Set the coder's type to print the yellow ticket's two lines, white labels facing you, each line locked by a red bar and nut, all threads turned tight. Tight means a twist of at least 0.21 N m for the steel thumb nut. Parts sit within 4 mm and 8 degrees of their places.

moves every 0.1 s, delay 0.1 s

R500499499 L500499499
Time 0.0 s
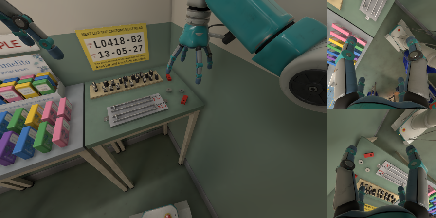C547 R522551345501600500402501480126t500427623i572500623m500572623r428500623e561522289 L439520295499600500598501520126t500573623i573500623m500427623r427500623e376472260 E488547

hold
B499500502
B498500504
B497500507
B496500510
B495500512
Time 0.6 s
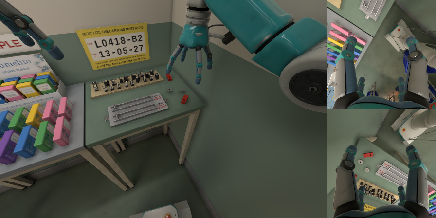C547 R521552344501600500402501479126t500427623i572500623m500572623r428500623e561522289 L439520294499600500598501521126t500573623i573500623m500427623r427500623e376472258 E488547

B494501514
B493501515
B493502516
B492502517
B491503519
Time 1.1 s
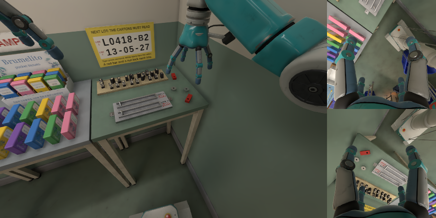C546 R521550345501600500402501480126t500427623i572500623m500572623r428500623e560520289 L439518295499600500598500520126t500573623i573500623m500427623r427500623e376471259 E488547

B491503521
L500498498 B491504522
R500498499 B491505524
B491505525
B491506526
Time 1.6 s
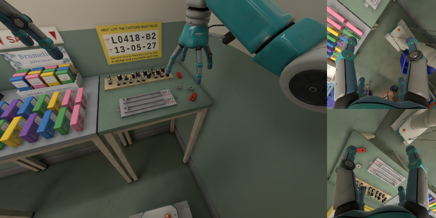C547 R523552343501600500402501478126t500427623i572500623m500572623r428500623e563522287 L441520291499600500598501522126t500573623i573500623m500427623r427500623e379473254 E488547

B492506525
B492507525
B492508523
R500499499 B492508523
B493509521
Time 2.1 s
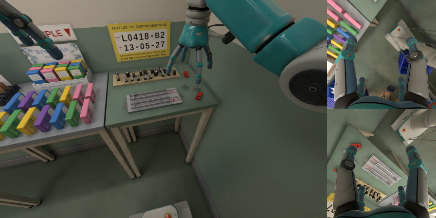C547 R521554345501600500402501479126t500427623i572500623m500572623r428500623e561525290 L439523294499600500598501521126t500573623i573500623m500427623r427500623e376475258 E488547

B494510520
B495510517
R501498500 L501499500 B496511515
R501498499 B497511511
B498512508
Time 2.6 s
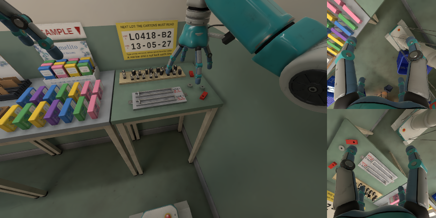C547 R521554345501600500402501479126t500427623i572500623m500572623r428500623e560524290 L439522295499600500598500521126t500573623i573500623m500427623r427500623e376474259 E488547

hold
hold
hold
hold
hold
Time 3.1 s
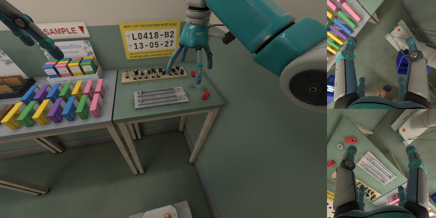C547 R521553350501600500402501479126t500427623i572500623m500572623r428500623e560523294 L439521299499600500598501521126t500573623i573500623m500427623r427500623e376474265 E488547

hold
B500500500
hold
hold
hold
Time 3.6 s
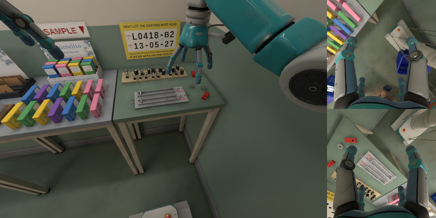C547 R521553350501600500402501479126t500427623i572500623m500572623r428500623e560523294 L439521300499600500598501521126t500573623i573500623m500427623r427500623e376474265 E488547

hold
hold
hold
hold
hold
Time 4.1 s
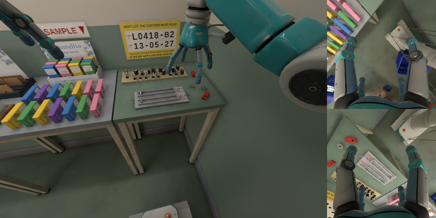C547 R521553350501600500402501479126t500427623i572500623m500572623r428500623e560523294 L439521300499600500598501521126t500573623i573500623m500427623r427500623e376474265 E488547

hold
hold
hold
hold
hold
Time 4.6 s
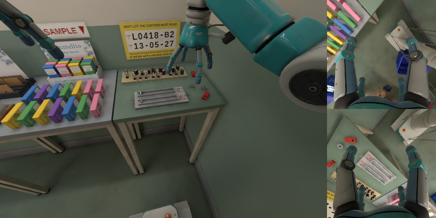C547 R521553350501600500402501479126t500427623i572500623m500572623r428500623e560523294 L439521300499600500598501521126t500573623i573500623m500427623r427500623e376474265 E488547

hold
B501500503
B506500515
B513501532
R498499500 B518501543
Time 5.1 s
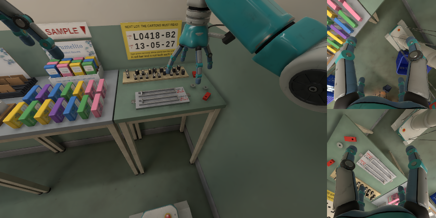C547 R517553351501600501403501477126t500427623i572500623m500572623r428500623e556523299 L437521299499600500597501523126t500573623i573500623m500427623r427500623e373474262 E488547

L498500501 B519502542
B515503530
B508505509
R503498497 L503497497 B502506501
L502497496 B501506507
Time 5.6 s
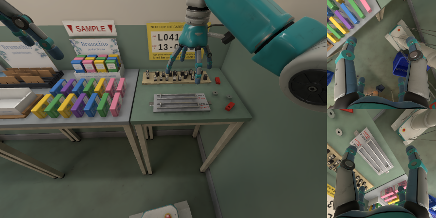C547 R526553346501600500402501481126t500427623i572500623m500572623r428500623e565523290 L443522297500600500598500519126t500573623i573500623m500427623r427500623e380474263 E488547

B501506518
L498500501 B501506529
R499499500 B502507539
B503508545
R499498499 B504510548
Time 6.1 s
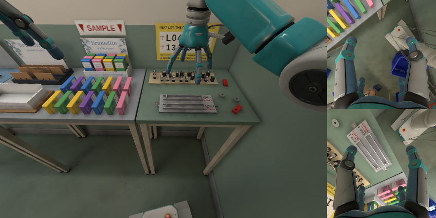C546 R521553347501600500403501477126t500427623i572500623m500572623r428500623e561523294 L440521295499600500597501523126t500573623i573500623m500427623r427500623e377474257 E488547

L499499500 B504512554
B505513559
B506515563
B507517565
R500499500 L500499499 B508520568
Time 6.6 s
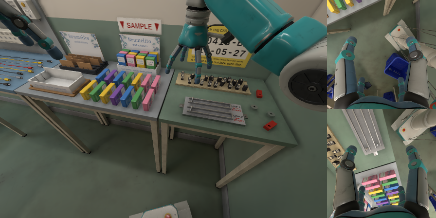C547 R517552347501600500403501475126t500427623i572500623m500572623r428500623e557522296 L437520293499600500597500525126t500573623i573500623m500427623r427500623e375473251 E488547

R499499500 B509522570
B509525565
B509528561
B509530560
B508533559
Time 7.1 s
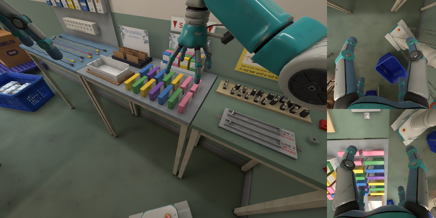C547 R511554350501600500404501473126t500427623i572500623m500572623r428500623e552524300 L433522294499600500596500527126t500573623i573500623m500427623r427500623e372475252 E488547

B507535558
B507538555
B507541552
B506543548
B505545544
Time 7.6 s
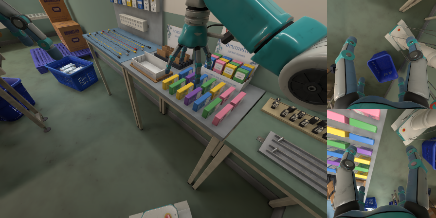C548 R514552348501600500403501474126t500427623i572500623m500572623r428500623e555523297 L435521292499600500597500526126t500573623i573500623m500427623r427500623e373473251 E488547

B504548538
B503550532
L500499500 B503552525
B502554518
B501555510
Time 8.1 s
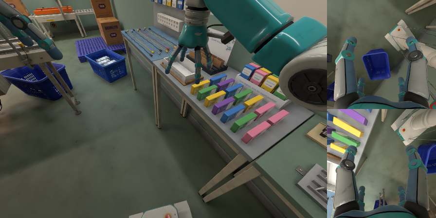C547 R517554347501600500403501477126t500427623i572500623m500572623r428500623e557524294 L436522295499600500597500523126t500573623i573500623m500427623r427500623e374475257 E488547

B499557502
R501498498 L501498499 B498558494
hold
R501498498 B498558492
B502557485
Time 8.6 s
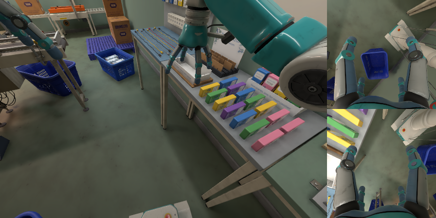C548 R522552344501600500402501480126t500427623i572500623m500572623r428500623e561522289 L441520294499600500598500521126t500573623i573500623m500427623r427500623e377473258 E488547

B508558464
R501500502 L501500502 B512557443
R503500501 B516556426
L502499500 B520553415
R501498499 B523550408
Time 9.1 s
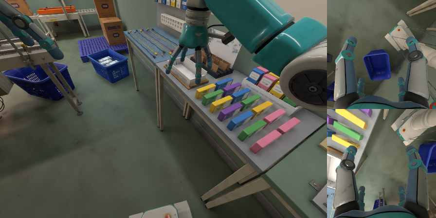C547 R527552344501600500401501485126t500427623i572500623m500572623r428500623e565522287 L443520299499600500599500515126t500573623i573500623m500427623r427500623e379473272 E488547

L500499501 B525547402
B527544396
L502498500 B528540394
R501499500 B528536396
B529533398
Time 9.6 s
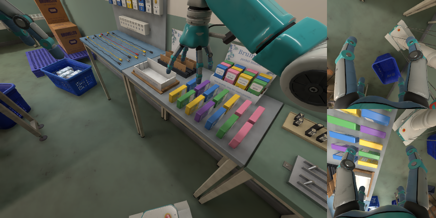C548 R529555345501600500401501485126t500427623i572500623m500572623r428500623e567525287 L444523299499600500599500515126t500573623i573500623m500427623r427500623e381476273 E488547

B528529401
B526526406
L501499499 B523523414
B520520424
B517518434
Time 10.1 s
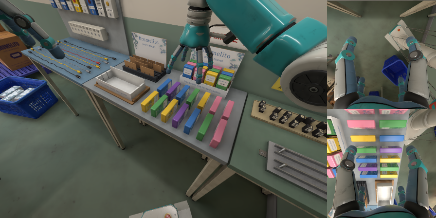C547 R528553349501600500401501483126t500427623i572500623m500572623r428500623e566524292 L443522303499600500599501517126t500573623i573500623m500427623r427500623e380474273 E488547

B513516445
R500499499 B508515457
hold
L500498496
R499497498 L499498496
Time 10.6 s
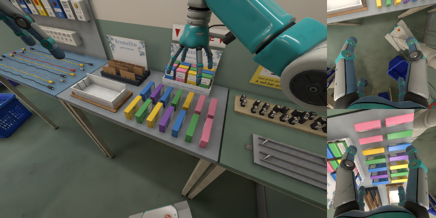C547 R523552346501600500402501479126t500427623i572500623m500572623r428500623e563522290 L441520296499600500598501521126t500573623i573500623m500427623r427500623e378472261 E488547

R498498499
hold
hold
hold
hold
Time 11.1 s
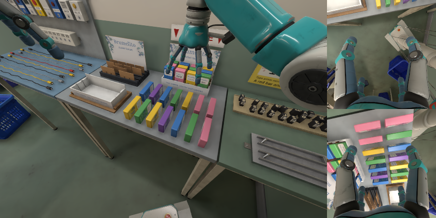C547 R522552346501600500402501479126t500427623i572500623m500572623r428500623e562522291 L440520295499600500598501521126t500573623i573500623m500427623r427500623e378472260 E488547

B500500500 E493497
E472485
E440468
E406450
E382438
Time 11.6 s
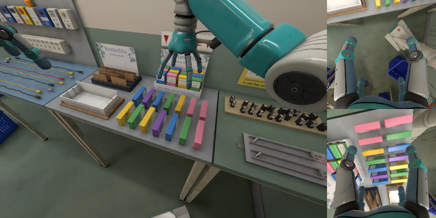C545 R514555348501600500404501473126t500427623i572500623m500572623r428500623e557525295 L435523292499600500596501527126t500573623i573500623m500427623r427500623e375476253 E482544

E373433
E381437
E404450
E439468
hold
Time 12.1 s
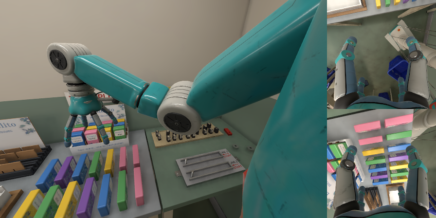C527 R446560330500600501437501423126t500427623i572500623m500572623r428500623e512530312 L414528240500600500563501577126t500573623i573500623m500427623r427500623e387481173 E444524

hold
hold
hold
hold
hold
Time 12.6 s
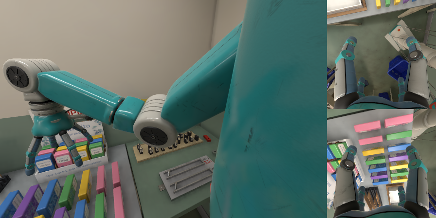C522 R430562323500600501449501414126t500427623i572500623m500572623r428500623e497533315 L411531229500600500551501586126t500573623i573500623m500427623r427500623e394483159 E440522

R507498502500503500500e506501507
R514496505499506500500e514501518
R527495510499511501500e526500532
R539494514500516500500e538498541
R551493518500522500500e548496543
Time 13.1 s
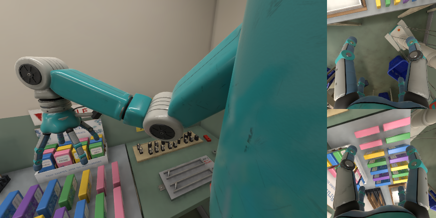C522 R438561327500600500438500421126t500427623i572500623m500572623r428500623e508532328 L411531229500600500551500586126t500573623i573500623m500427623r427500623e394483159 E440522

R559491521499526500500e556495539
R563490522499527499500e560494533
R563490523500527499500e562488531
R563491523500527500500e566478530
R563490523499528500500e571466529
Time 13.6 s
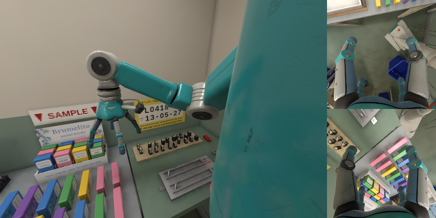C522 R469557338500600501409500459126t500427623i572500623m500572623r428500623e541527346 L411531229500600500551500586126t500573623i573500623m500427623r427500623e394483159 E440522

R563490523499528500500e571455524
R563490522500527499500e571447517
R562491522500527499500e568451504
R560491522499526500500
R553491519499523500500
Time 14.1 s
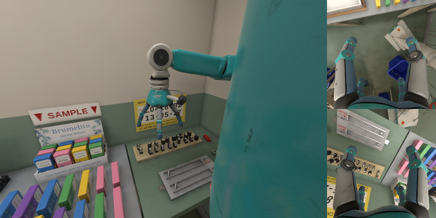C522 R503552350500600500400500509126t500427623i572500623m500572623r428500623e579502351 L411531229500600500551500586126t500573623i573500623m500427623r427500623e394483159 E440522

R545493516500519499500
R531495512500514499500
R519497507500508500500
R509498503500504500500
hold
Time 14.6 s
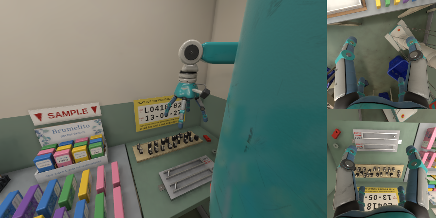C522 R521550357499600500406500535126t500427623i572500623m500572623r428500623e593495345 L411531229500600500551501586126t500573623i573500623m500427623r427500623e394483159 E440522

R501499500
hold
hold
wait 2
R501498499
hold
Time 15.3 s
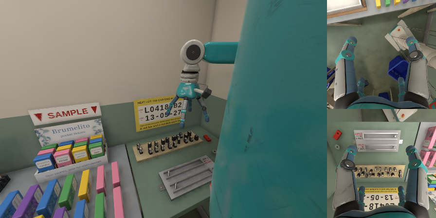C522 R521550357500600500407500536126t500427623i572500623m500572623r428500623e593495345 L411531229500600500551501586126t500573623i573500623m500427623r427500623e394483159 E440522

hold
hold
hold
hold
Re500504500 Le500502500
